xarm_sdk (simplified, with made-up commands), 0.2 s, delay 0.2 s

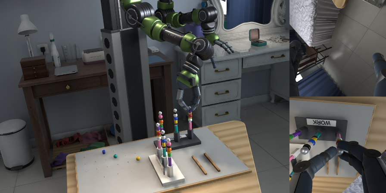R 626 -191 169, 1 0 -100, 21 98 0, 1, tips 0 -10 145, 12 8 146, -12 9 147. L 438 225 246, 65 0 -76, -75 6 -65, 126, tips 0 75 145, 12 -74 147, -12 -74 147. Base. Camera 1453 -957 670, -77 52 -37, 59 81 -9
right.set_servo_cartesian([626.0, -190.5, 168.9, 179.8, 0.6, 167.6])
right.set_gripper_position(8)
right.move_thumb(0.0, -9.6, 144.9)
right.move_index(11.5, 8.3, 146.2)
right.move_middle(-11.5, 9.0, 146.6)
left.set_servo_cartesian([438.4, 224.6, 245.7, -139.1, 1.9, -92.5])
left.set_gripper_position(850)
left.move_thumb(0.0, 75.2, 145.4)
left.move_index(11.5, -74.1, 146.5)
left.move_middle(-11.5, -74.1, 146.5)
base.move(0.0, 0.0, 0.0)

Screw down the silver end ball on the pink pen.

right.set_servo_cartesian([625.2, -191.0, 169.7, 179.9, 0.1, 164.6])
right.set_gripper_position(0)
right.move_thumb(0.0, -5.6, 143.3)
right.move_index(11.5, 4.9, 145.1)
right.move_middle(-11.5, 6.0, 145.4)
left.set_servo_cartesian([437.9, 224.5, 245.9, -139.2, 1.9, -92.6])
